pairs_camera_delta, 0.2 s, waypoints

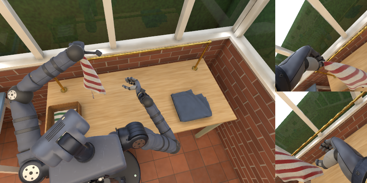R -84 -61 1083, -93 -19 31, 33 -82 47, 40, tips 15 19 124, 21 75 125, 4 74 125, -12 75 121, -27 76 109. L -322 -207 890, -26 31 91, 13 95 -29, 0, tips 15 -43 124, 21 -53 126, 4 -48 126, -13 -47 122, -27 -49 109. Base. Camera 1273, 3 -50 -87

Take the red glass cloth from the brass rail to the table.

R: position x=+0 y=+0 z=+0 grip=+1 thumb thumb_x=+0 thumb_y=+0 thumb_z=+0 middle middle_x=+0 middle_y=-1 middle_z=+0 ring ring_x=+0 ring_y=+0 ring_z=+1 little little_x=+0 little_y=+0 little_z=+0 | L: position x=+1 y=-3 z=+2 rotation rx=-2.4 ry=-4.6 rz=+3.7 thumb thumb_x=+3 thumb_y=-21 thumb_z=-9 index index_x=-1 index_y=+16 index_z=-6 middle middle_x=+0 middle_y=+6 middle_z=-3 ring ring_x=+0 ring_y=+0 ring_z=+0 little little_x=-1 little_y=-1 little_z=+0 | base forward=+0 left=+0 turn_left=+0.0
